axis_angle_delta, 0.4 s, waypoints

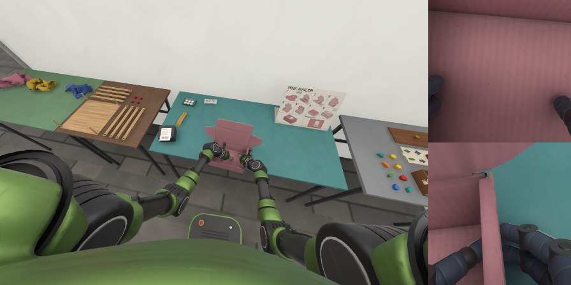R 590 -157 827, 66 -13 -74, -17 -98 2, 3, tips 0 -14 141, 12 7 145, -12 7 145. L 557 8 820, 31 -2 -95, -14 -99 -3, 107, tips 0 62 146, 12 -61 147, -12 -64 146. Base. Camera 99 9 1748, 53 7 -85, 14 -99 0

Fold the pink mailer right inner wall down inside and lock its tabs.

right position: 0.1 0.0 -0.1; gripper: 0.0; thumb: 0.0 2.1 -1.1; index: 0.0 -2.3 -1.1; middle: 0.0 -2.3 -1.2
left position: 0.1 0.0 -0.1; gripper: 10.6; thumb: 0.0 0.0 0.0; index: 0.0 0.0 0.0; middle: 0.0 0.3 0.1
base: 0.0 0.0 0.0
